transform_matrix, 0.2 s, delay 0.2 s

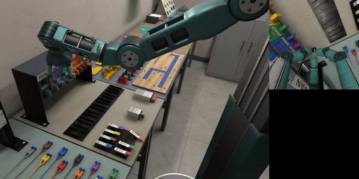R 629 -171 204, 4 -3 -100, -6 100 -3, 12, tips 0 -15 153, 12 7 152, -13 7 153. Base. Camera 395 551 684, -8 -81 -58, -100 4 7
matrix: -0.998 -0.058 0.039 0.629 -0.059 0.998 -0.029 -0.171 -0.037 -0.032 -0.999 0.204; gripper: 0.012; thumb: 0.000 -0.015 0.153; index: 0.012 0.007 0.152; middle: -0.013 0.007 0.153
base: 0.000 0.000 0.000

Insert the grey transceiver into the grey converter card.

matrix: -0.998 -0.057 0.040 0.635 -0.058 0.998 -0.029 -0.173 -0.039 -0.031 -0.999 0.204; gripper: 0.000; thumb: 0.000 -0.010 0.151; index: 0.011 0.004 0.151; middle: -0.008 0.001 0.149
